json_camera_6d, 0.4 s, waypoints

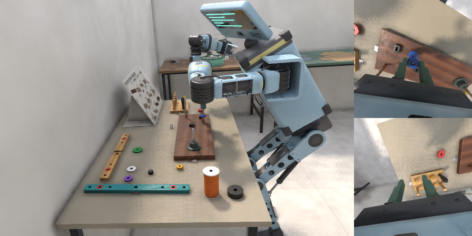R 133 -293 1733, 7 92 38, -6 38 -92, 46. L 141 -67 1420, 7 92 39, 12 38 -92, 30. Base. Camera 617, -7 -92 -38
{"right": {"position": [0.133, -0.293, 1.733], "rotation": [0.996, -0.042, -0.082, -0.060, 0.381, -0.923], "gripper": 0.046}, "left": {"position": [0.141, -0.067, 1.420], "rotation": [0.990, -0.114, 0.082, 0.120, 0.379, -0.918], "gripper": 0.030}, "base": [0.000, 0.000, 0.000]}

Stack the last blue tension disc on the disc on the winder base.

{"right": {"position": [0.133, -0.293, 1.734], "rotation": [0.996, -0.042, -0.082, -0.060, 0.381, -0.923], "gripper": 0.046}, "left": {"position": [0.142, -0.064, 1.421], "rotation": [0.990, -0.114, 0.081, 0.119, 0.380, -0.917], "gripper": 0.000}, "base": [-0.001, 0.000, 0.000]}
